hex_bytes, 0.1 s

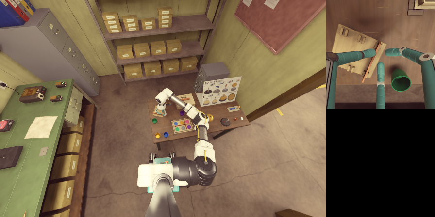R -16 1043 502, 0 100 0, -34 0 -94, 22, tips 0 -18 199, 15 8 199, -15 9 200. Base. Camera 1940, 0 88 47, 100 0 0

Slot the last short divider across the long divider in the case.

78C7EE84180E7E27E2DF0800800800800800800800800800800800800
